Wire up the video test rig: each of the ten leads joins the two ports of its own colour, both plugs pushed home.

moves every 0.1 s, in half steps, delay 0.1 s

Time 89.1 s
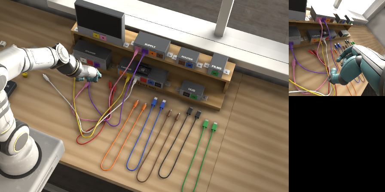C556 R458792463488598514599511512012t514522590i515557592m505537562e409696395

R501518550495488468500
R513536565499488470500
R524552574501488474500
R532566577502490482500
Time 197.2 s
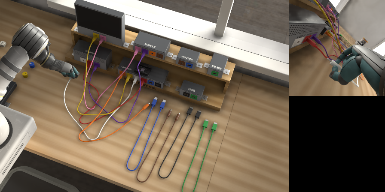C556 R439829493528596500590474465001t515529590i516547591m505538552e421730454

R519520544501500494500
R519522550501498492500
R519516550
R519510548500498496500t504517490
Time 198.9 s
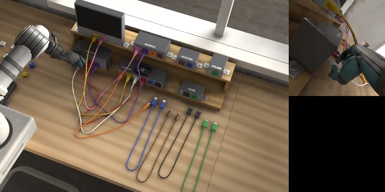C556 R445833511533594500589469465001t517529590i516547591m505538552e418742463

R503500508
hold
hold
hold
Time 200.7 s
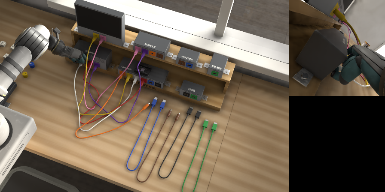C556 R446833515533594501588469464000t513531590i515548592m505538552e418744464

Rt499499500i500501500
Rt499498499i499501499
Rt500498499i500501498
Rt500494500i499505499m500500502
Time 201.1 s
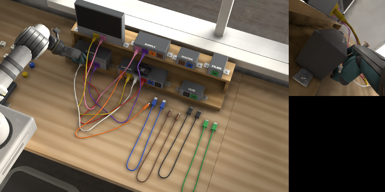C556 R446833515533594500588469464003t512529590i515551593m505538552e418745464

Rt501493501i499507499m500499505
Rt502495501m500498506
Ri500502500m500499506
R500498496m500500505
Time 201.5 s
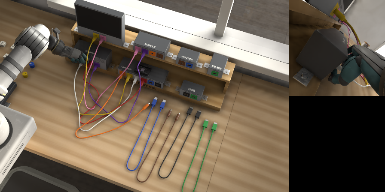C556 R446833515533594500588469464011t513523590i514557592m505536557e418745464

R497486488i500499500m500500504
R492474479
R486464463
R483460451
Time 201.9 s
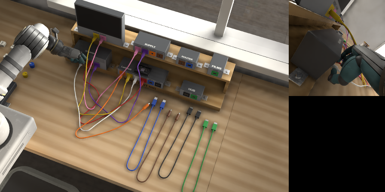C556 R445830512533594500588469465011t514522590i514557592m505536562e418742463

R480460442e509448465
R478462442e507450465
R481470450e505460469
R486476461
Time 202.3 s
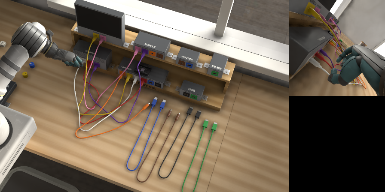C556 R441822501533594501588469465011t514522590i514557592m505536562e419731456

R492486477
R497494488
hold
hold
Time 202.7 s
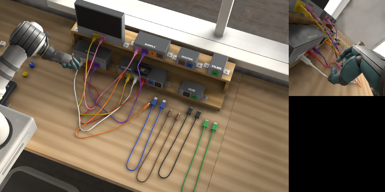C556 R440821498533594500588469464011t514522590i514557592m505536562e419728454

hold
R499484494
R499468486500502502500
R500444476504506504500
R503430470507510505500
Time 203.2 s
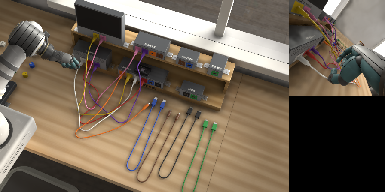C556 R440818497533594500588469464011t514522590i514557592m505536562e419726453

R511422471511516509500
R516426474511518511500e490446439
R516442480511516509500
R515458486509512507500
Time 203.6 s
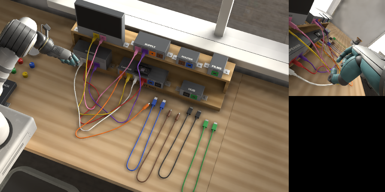C556 R441806492529596503586476455011t514522590i514557592m505536562e416715443

R509476493504508504500
hold
hold
hold
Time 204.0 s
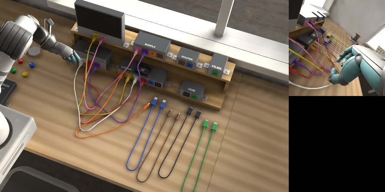C556 R443800490526596505584480449011t514522590i514557592m505536562e415712438

B500499500
R500500500 B501493500
B503481500
B505468499
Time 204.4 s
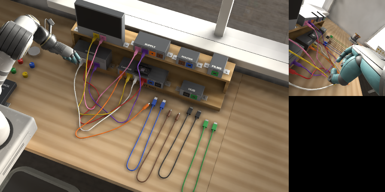C556 R445800490526596505584480449011t514522590i514557592m505536562e419712437

B507456499
B509447499
B510440499
B511437499
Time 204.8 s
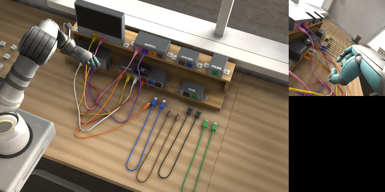C556 R464800485526596505584480449011t514522590i514557592m505536562e433712434

B510438499
B510442499
B508448499
B507457499
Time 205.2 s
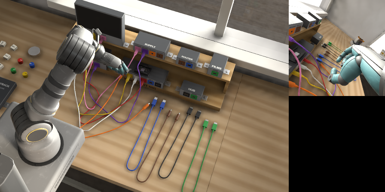C556 R492800478526596505584480449011t514522590i514557592m505536562e464712426

B505469499
B503483500
hold
hold
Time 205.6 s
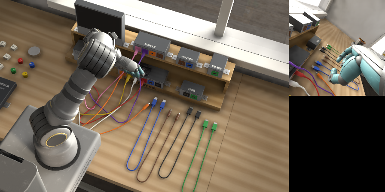C556 R501800476526596505584480449011t514522590i514557592m505536562e473712424

hold
hold
hold
R496516500502502504500
